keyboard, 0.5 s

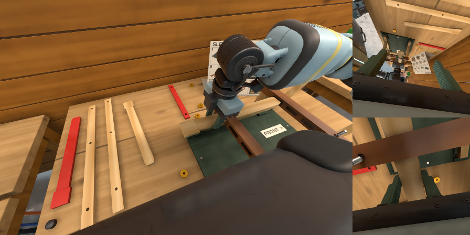R 125 326 245, 0 100 0, 34 0 -94, 42. L -440 143 89, 67 71 24, -34 0 94, 96. Base. Head -20 52. Camera 516, 0 79 62, 100 0 0

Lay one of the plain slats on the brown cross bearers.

R> d8 w3 x10
